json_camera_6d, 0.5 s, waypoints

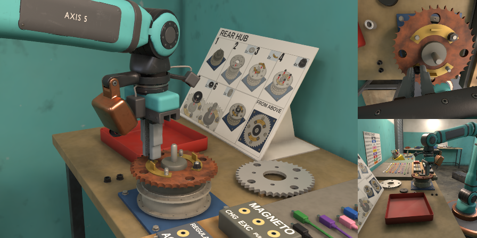R -52 61 847, -1 95 32, 64 25 -72, 12. Base. Camera 438, 0 -95 -32
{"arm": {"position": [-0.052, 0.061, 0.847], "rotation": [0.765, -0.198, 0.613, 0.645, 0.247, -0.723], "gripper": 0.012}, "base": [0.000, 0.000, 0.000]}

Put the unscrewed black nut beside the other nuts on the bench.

{"arm": {"position": [-0.051, 0.051, 0.845], "rotation": [0.759, -0.202, 0.619, 0.651, 0.243, -0.719], "gripper": 0.000}, "base": [0.000, 0.000, 0.000]}
